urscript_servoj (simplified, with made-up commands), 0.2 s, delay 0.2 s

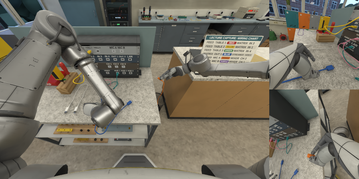R joints 79 75 -102 96 -28 31 -151, 611 -185 998, -30 85 -43, 81 -1 -59, 1, tips 16 36 134, 18 58 136, 7 48 67, -11 47 60. L joints 103 30 -128 134 -121 97 56, 452 242 913, 67 0 -74, -1 -100 -1, 23, tips 14 -23 134, 16 -78 135, 7 -47 80, -11 -43 72. Torso joints 713. Base. Head 0 48. Camera 135 -2 1410, 67 0 -74, 0 -100 0
right: servoj([1.3847, 1.3110, -1.7870, 1.6775, -0.4972, 0.5452, -2.6273])
right: rq_move(251)
right: set_thumb([0.016, 0.036, 0.134])
right: set_index([0.018, 0.058, 0.136])
right: set_middle([0.007, 0.048, 0.067])
right: set_ring([-0.011, 0.047, 0.060])
left: servoj([1.7989, 0.5212, -2.2317, 2.3460, -2.1036, 1.6899, 0.9769])
left: rq_move(199)
left: set_thumb([0.014, -0.023, 0.134])
left: set_index([0.016, -0.078, 0.135])
left: set_middle([0.007, -0.047, 0.080])
left: set_ring([-0.011, -0.043, 0.072])
set_torso([0.713])
set_base([0.000, 0.000, 0.0000])
set_head([0.0012, 0.8361])

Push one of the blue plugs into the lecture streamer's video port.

right: rq_move(255)
right: set_thumb([0.023, 0.051, 0.130])
right: set_index([0.021, 0.043, 0.130])
left: rq_move(200)
left: set_ring([-0.011, -0.044, 0.071])
set_base([0.000, 0.000, -0.0001])
set_head([0.0014, 0.8333])
